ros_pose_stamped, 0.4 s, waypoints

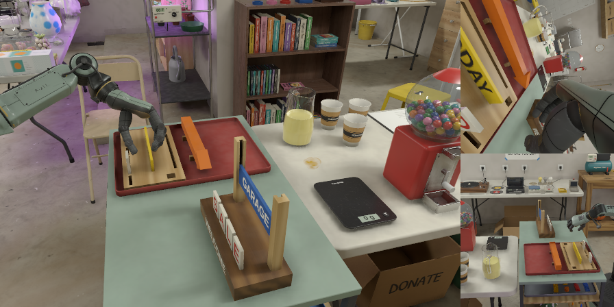R 422 -309 141, -45 -39 -80, 64 -77 1, 37, tips 20 28 148, 27 84 150, 6 84 150, -16 85 145. Base. Camera -287 -861 650, 79 33 -52, 39 -92 1
pose: {position: {x: 0.4222, y: -0.3092, z: 0.1415}, orientation: {x: 0.893, y: 0.323, z: -0.293, w: 0.113}}
gripper: {position: 0.0370}
thumb: {thumb_x: 0.0198, thumb_y: 0.0278, thumb_z: 0.1484}
index: {index_x: 0.0274, index_y: 0.0838, index_z: 0.1500}
middle: {middle_x: 0.0057, middle_y: 0.0839, middle_z: 0.1501}
ring: {ring_x: -0.0162, ring_y: 0.0849, ring_z: 0.1453}
base: {forward: 0.0000, left: 0.0000, turn_left: 0.000}

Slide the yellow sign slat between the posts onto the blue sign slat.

pose: {position: {x: 0.5578, y: -0.2246, z: 0.0978}, orientation: {x: 0.895, y: 0.319, z: -0.292, w: 0.105}}
gripper: {position: 0.0369}
thumb: {thumb_x: 0.0198, thumb_y: 0.0286, thumb_z: 0.1484}
middle: {middle_x: 0.0057, middle_y: 0.0835, middle_z: 0.1500}
ring: {ring_x: -0.0162, ring_y: 0.0850, ring_z: 0.1453}
